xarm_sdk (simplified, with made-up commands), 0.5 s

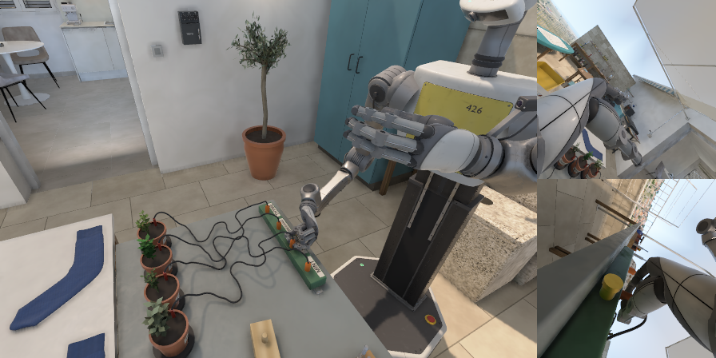R 496 -201 57, 99 1 -16, 0 100 2, 3, tips 18 38 121, 19 65 122, 7 49 67, -12 47 60. L 570 28 614, 13 -98 12, -98 -15 -15, 104, tips 9 10 133, 25 -112 135, 7 -113 135, -11 -113 131. Base. Camera 960 249 777, -51 -64 -58, -79 62 2
right.set_servo_cartesian([496.3, -201.4, 57.4, 172.9, 81.0, 173.1])
right.set_gripper_position(22)
right.move_thumb(17.7, 37.9, 120.9)
right.move_index(18.7, 64.5, 122.4)
right.move_middle(7.1, 48.9, 67.1)
right.move_ring(-11.6, 46.5, 60.0)
left.set_servo_cartesian([569.6, 28.0, 614.0, -52.1, -78.8, 150.2])
left.set_gripper_position(850)
left.move_thumb(8.8, 9.9, 133.1)
left.move_index(24.9, -112.5, 134.8)
left.move_middle(6.5, -112.5, 135.3)
left.move_ring(-11.4, -113.2, 131.3)
base.move(0.0, 0.0, 0.0)

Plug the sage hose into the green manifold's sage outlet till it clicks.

right.set_servo_cartesian([495.2, -203.4, 44.8, 175.4, 80.6, 165.2])
right.set_gripper_position(0)
right.move_thumb(21.2, 68.9, 105.8)
right.move_index(24.9, 35.4, 103.4)
right.move_middle(7.1, 48.8, 66.4)
left.set_servo_cartesian([571.2, 27.6, 613.6, -52.4, -78.8, 150.4])
base.move(0.2, 0.1, 0.0)
